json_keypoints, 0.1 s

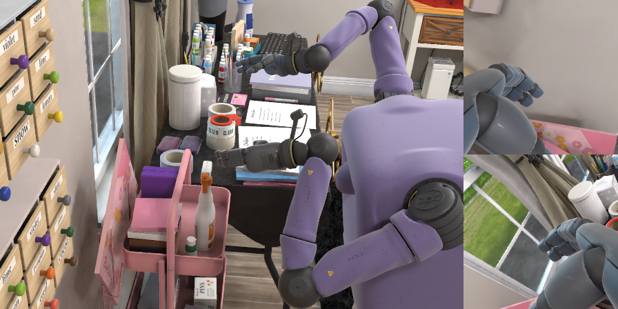R 500 -320 1187, 89 37 -25, 31 -92 -26, 83, tips 17 -11 104, 26 92 107, 7 92 107. L 498 60 1136, 54 -75 -39, -79 -61 8, 83, tips 17 11 104, 26 -92 107, 7 -92 107. Camera 479 1273 1817, 3 -87 -50, -100 -6 5
{"right": {"points": [392.8, -364.5, 1217.0, 484.4, -273.1, 1199.9, 515.8, -367.2, 1173.6], "thumb": [16.7, -10.8, 104.2], "index": [26.3, 91.7, 106.6], "middle": [7.2, 91.7, 106.6]}, "left": {"points": [433.0, 149.5, 1182.7, 457.3, 28.5, 1140.3, 538.2, 91.2, 1132.1], "thumb": [16.7, 10.8, 104.2], "index": [26.3, -91.8, 106.6], "middle": [7.2, -91.8, 106.6]}}

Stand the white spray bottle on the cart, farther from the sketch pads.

{"right": {"points": [393.0, -365.3, 1217.5, 484.6, -273.9, 1200.3, 516.1, -368.0, 1174.1]}, "left": {"points": [434.0, 148.7, 1196.3, 458.5, 27.7, 1154.0, 539.3, 90.4, 1145.9]}}
